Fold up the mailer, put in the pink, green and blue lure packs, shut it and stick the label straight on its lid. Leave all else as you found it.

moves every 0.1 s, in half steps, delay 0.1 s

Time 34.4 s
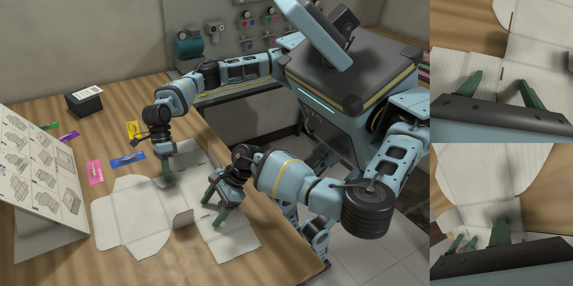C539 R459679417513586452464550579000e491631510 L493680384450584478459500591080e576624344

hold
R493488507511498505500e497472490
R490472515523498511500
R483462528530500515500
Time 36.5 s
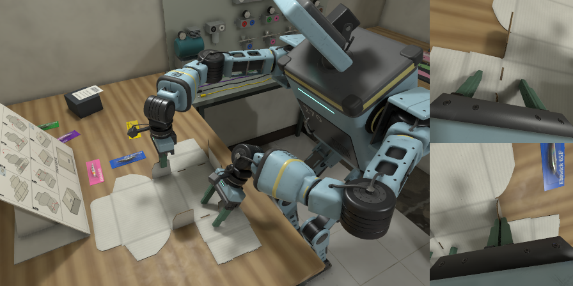C539 R455670426492600497459500591002e493614499 L493680384450584478459500591080e576623344

R515498506482500536500
R519500508481500541500
R525502509481500543500e493480563
R534512514481500541500
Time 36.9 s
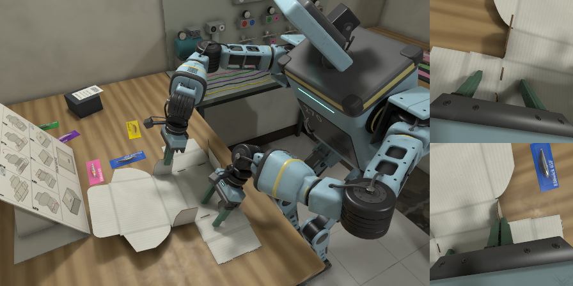C539 R458669427466593485460499591002e491611511 L493680384450584478459500591080e576624344

R542522517484498532500
R548540519
R548554517505498489500
R540564513511498473500
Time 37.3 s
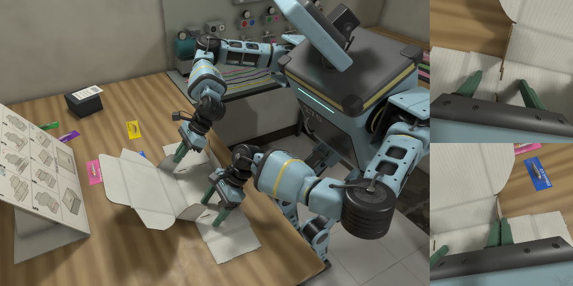C539 R467671432443578475460500592003e491611520 L493680384450584478459499591080e576624344

R531564508512498468500 L496526496498498502500
R521558506513498470500e499516488 L489512493491498513500
R512550501509498475500e499514490 L485500490487498524460
R506534497 L487500491490498519500
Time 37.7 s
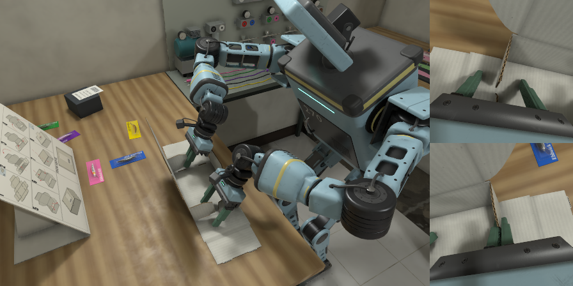C539 R473680434457588482460500592003e490613519 L492679384445580475459500591080e576624344

R502522496503498492500
L494512497498500504500
hold
hold
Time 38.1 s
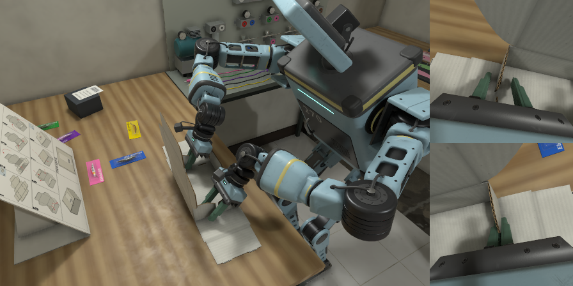C539 R473681434459590482460500592002e490613519 L491678384441576473459500591040e577624344

L496514496500500502460
hold
hold
hold
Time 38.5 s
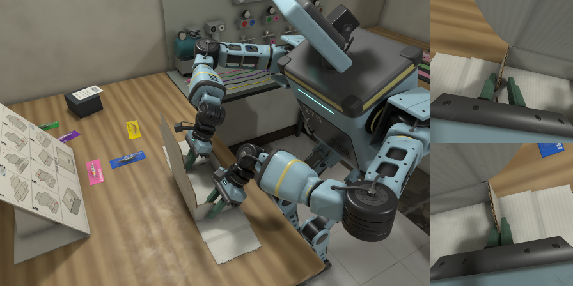C539 R473681434459589482460500592002e490613519 L491678384440576474459499591013e577624343

L497516494498500500500
L496516498
Le498500502
hold
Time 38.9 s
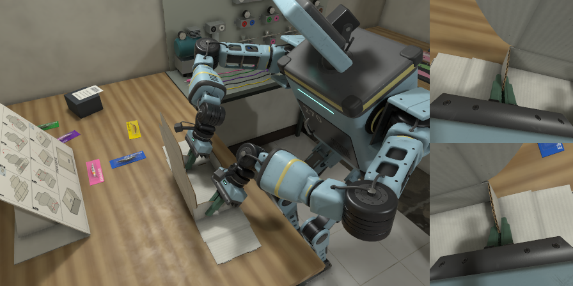C539 R473681434459590482460500592002e490613519 L491678383441576473458500591003e577624344

hold
hold
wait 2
R500512498501498494518 L494514499
R504498500501498492500 L492510499
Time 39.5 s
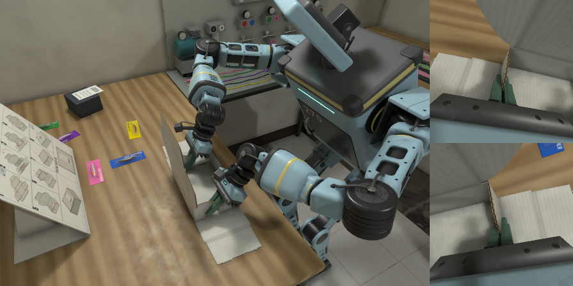C539 R473681434459590482460500592002e490613519 L491678383441576473458500591003e577623344

R524468513501498478500
R548432529502498466479 L496510496
R555416544499496458500
R554418552495494454500e509480574
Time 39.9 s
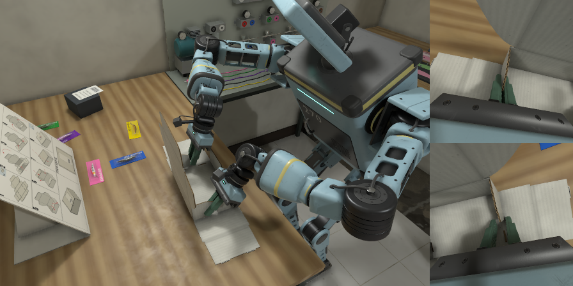C539 R480671438476595482459507591007e491609527 L491678383440576473459500591003e577623344

R563436557491494455500e513488577
R573462556489496461500
R578508545490496469500
R568544530491498479500
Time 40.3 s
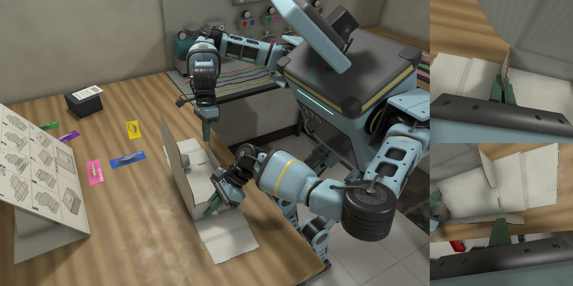C539 R495660450505597474460526588000e494610543 L490678383440576473459500591003e576624343

R542584513497498488500
R508596501e496544504
R470566505500500498500e500524504
R439524515
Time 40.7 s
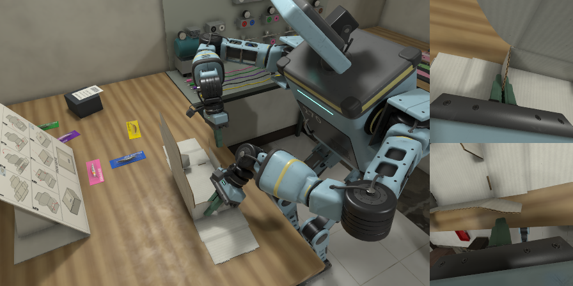C539 R501677453513595472461531587000e494618546 L490678383440576473459500591003e577623344

R426504505
R425502483
R436500455
R452500437
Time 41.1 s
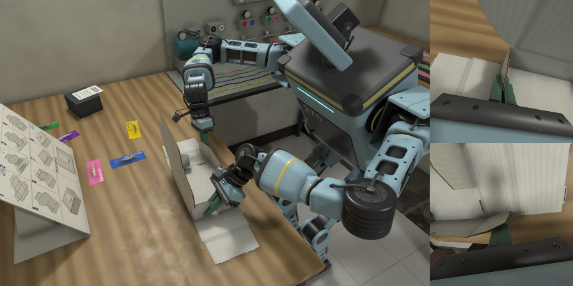C539 R486678452513595472462531587000e492619541 L490678383441576473458500591003e576623344

R481500426e485498425
R505500425e490494429
R529500436e495494444
R544498449498500502500
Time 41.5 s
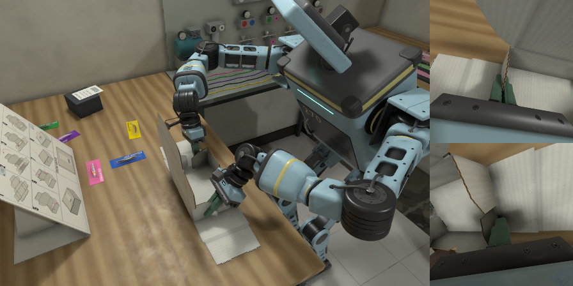C539 R484678437513595472462531587000e490619527 L490678383441576472458500591003e576623344

R551502468
R547504486
R526502497
hold
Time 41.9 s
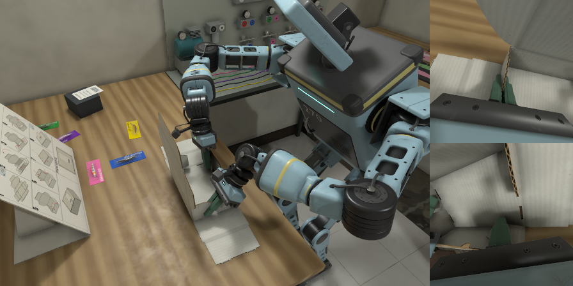C539 R493678431512595472462531587000e490618524 L490678383440576474459500591003e577623344

hold
hold
R473500509500502500500
R446500520500504500500
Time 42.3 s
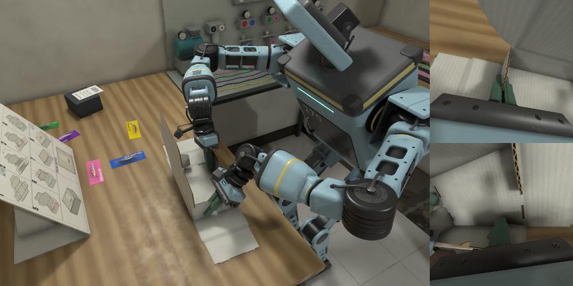C539 R493678431513595472461531587000e490618524 L490678383440576474460500591003e577623344

R440500537
R453502550e503498542
R472502556
R484496556
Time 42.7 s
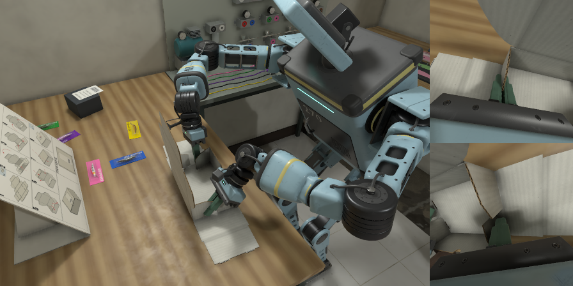C539 R482678441512595471463531588000e491619533 L490678383440576474459500591003e577623344

R471484566
R451472578502500500540
R436480592515500506540e511482543
R431496601529500511540e509474527
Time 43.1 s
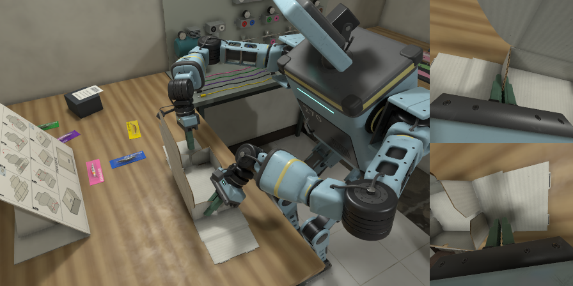C539 R472674458510596475463527589020e493617545 L490678383440576474459500591003e577623344

R429506603536500514540e506480515
R429512601536500514532e506486513
R445528583530500513500
R460538557521500510500
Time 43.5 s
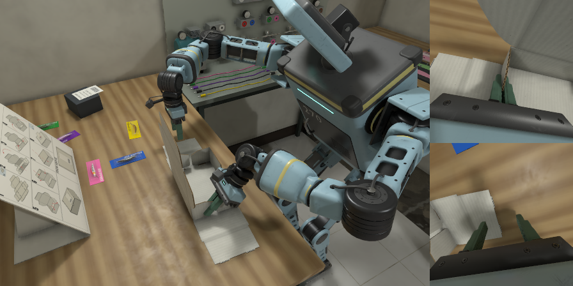C539 R460676477502600497461504592067e494614548 L490678383440576474459500591003e577623344

R479542529
R493536509504500502500
R498520500
hold
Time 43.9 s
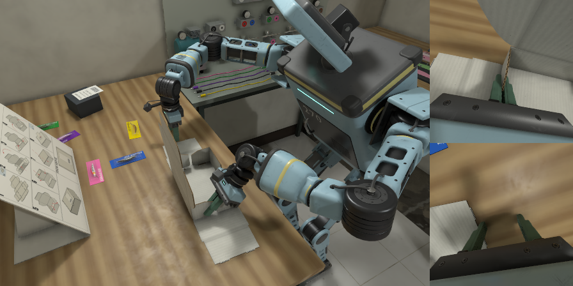C539 R456682483499600503461497592066e494617548 L490678383440576473459500591003e577623344

hold
R503508488 L498512498
R506506479 L498516498
R506506479
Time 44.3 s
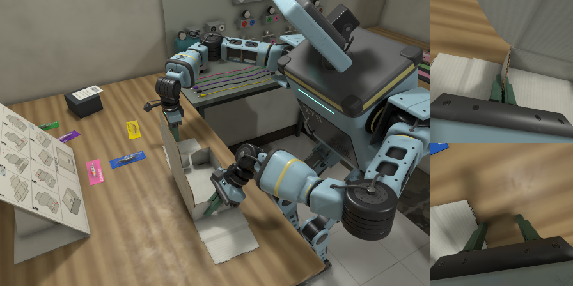C539 R456682482499600503461497592065e494617548 L490678383440576473459500591003e577623344

R503504488
R501500490498498498500
R501492490496498496500
R503482488492500497500
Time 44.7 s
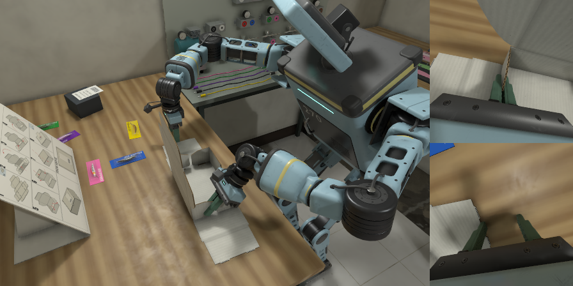C539 R457682481499600503461497592065e494617547 L490678383440576473459500591003e577623344

R504476483487500495500
R507470477483500494500
R511464471481500492500e503486506
R516460462489498495500e499478492
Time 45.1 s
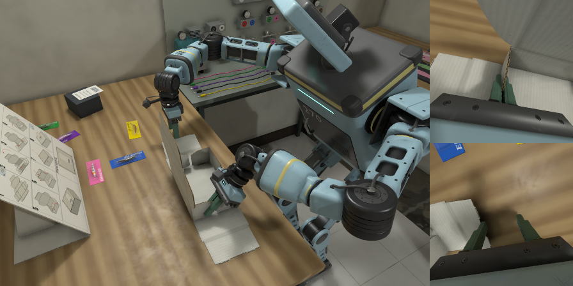C539 R458675479503600493462508592064e495615549 L490678383440576473459500591003e577623344

R519460454502498500500e493478471
R520470449511498505500
R520484447513498507500
R519500454510500503500
